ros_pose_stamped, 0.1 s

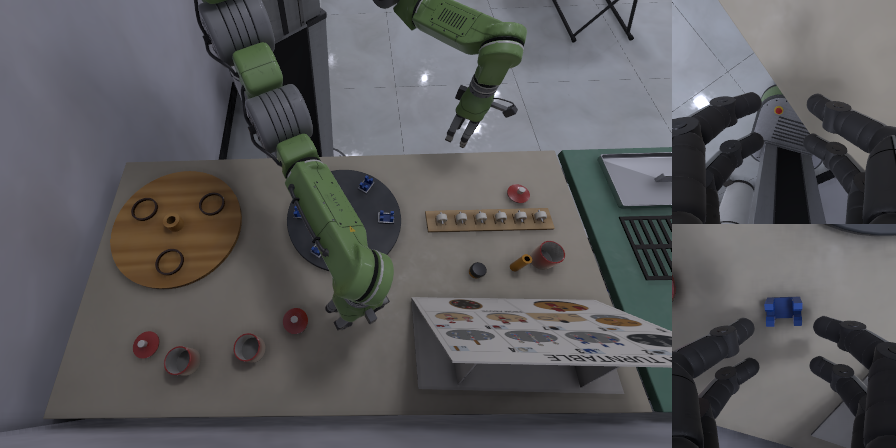R 598 -314 60, 0 0 -100, 20 98 0, 44, tips 18 -30 146, 18 31 146, -18 29 147, -18 -30 147. L 430 197 84, 0 0 -100, 29 -96 0, 34, tips 18 25 146, 18 -25 146, -18 -25 147, -18 25 147. Base. Camera 690 -420 774, -35 25 -90, 63 77 -3
right_pose: {position: {x: 0.5982, y: -0.3136, z: 0.0604}, orientation: {x: -0.101, y: -0.995, z: 0.000, w: 0.000}}
right_gripper: {position: 0.0445}
right_thumb: {thumb_x: 0.0184, thumb_y: -0.0299, thumb_z: 0.1464}
right_index: {index_x: 0.0184, index_y: 0.0306, index_z: 0.1460}
right_middle: {middle_x: -0.0184, middle_y: 0.0294, middle_z: 0.1466}
right_ring: {ring_x: -0.0184, ring_y: -0.0296, ring_z: 0.1465}
left_pose: {position: {x: 0.4303, y: 0.1972, z: 0.0840}, orientation: {x: 0.989, y: 0.149, z: 0.000, w: 0.001}}
left_gripper: {position: 0.0340}
left_thumb: {thumb_x: 0.0184, thumb_y: 0.0247, thumb_z: 0.1463}
left_index: {index_x: 0.0184, index_y: -0.0253, index_z: 0.1462}
left_middle: {middle_x: -0.0184, middle_y: -0.0247, middle_z: 0.1466}
left_ring: {ring_x: -0.0184, ring_y: 0.0248, ring_z: 0.1466}
base: {forward: 0.0000, left: 0.0000, turn_left: 0.000}

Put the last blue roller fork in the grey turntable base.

right_pose: {position: {x: 0.5981, y: -0.3128, z: 0.0399}, orientation: {x: -0.096, y: -0.995, z: -0.001, w: -0.003}}
right_gripper: {position: 0.0446}
right_thumb: {thumb_x: 0.0184, thumb_y: -0.0299, thumb_z: 0.1463}
right_index: {index_x: 0.0184, index_y: 0.0314, index_z: 0.1464}
right_middle: {middle_x: -0.0184, middle_y: 0.0293, middle_z: 0.1463}
right_ring: {ring_x: -0.0184, ring_y: -0.0299, ring_z: 0.1466}
left_pose: {position: {x: 0.4305, y: 0.1972, z: 0.0838}, orientation: {x: 0.989, y: 0.149, z: 0.000, w: 0.001}}
left_gripper: {position: 0.0343}
left_thumb: {thumb_x: 0.0184, thumb_y: 0.0256, thumb_z: 0.1464}
left_index: {index_x: 0.0184, index_y: -0.0252, index_z: 0.1462}
left_middle: {middle_x: -0.0184, middle_y: -0.0238, middle_z: 0.1459}
left_ring: {ring_x: -0.0184, ring_y: 0.0240, ring_z: 0.1459}
